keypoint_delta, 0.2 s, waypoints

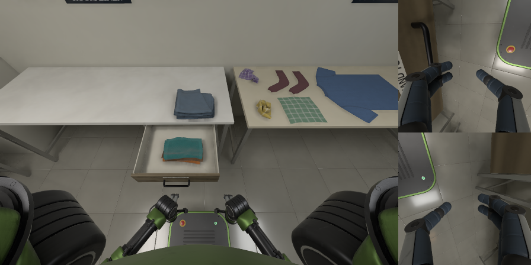R 161 890 125, 2 89 46, 2 -46 88, 49, tips 0 -34 145, 12 33 147, -12 33 147. L -141 920 137, 2 86 50, -3 50 -86, 44, tips 0 31 145, 12 -31 146, -12 -30 147. Base. Head 0 55. Camera 1610, 0 82 57, 100 0 0

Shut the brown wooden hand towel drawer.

R500500500500503496500499504t500500500i500500500m500500500 L500504500501493517499498500t500496499i500503499m500504499 E499500
